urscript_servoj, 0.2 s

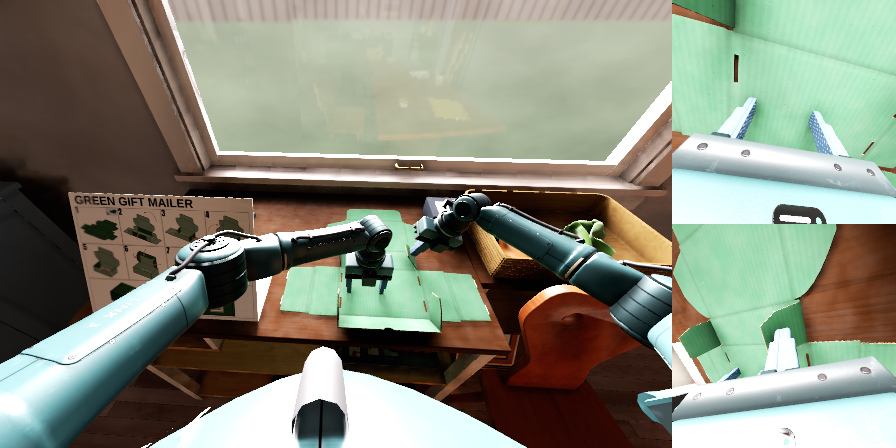R joints 53 46 -61 77 79 -65 30, 555 -251 53, 21 34 -92, -9 -93 -37, 0. L joints 67 -9 -92 55 70 -78 61, 464 -98 15, 1 0 -100, -10 -100 0, 74. Torso joints 417. Base. Camera 110 -3 572, 74 -3 -67, -4 -100 0
servoj([0.9169, 0.7957, -1.0734, 1.3444, 1.3849, -1.1308, 0.5247]) # right
rq_move(255) # right
servoj([1.1618, -0.1546, -1.6130, 0.9543, 1.2151, -1.3558, 1.0582]) # left
rq_move(82) # left
set_torso([0.417])
set_base([0.000, 0.000, 0.0000])

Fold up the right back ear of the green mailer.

servoj([0.9205, 0.7388, -1.1211, 1.3038, 1.3660, -1.0853, 0.5484]) # right
servoj([1.1381, -0.1605, -1.6234, 0.9243, 1.2086, -1.3248, 1.0379]) # left
set_base([0.000, 0.000, -0.0002])
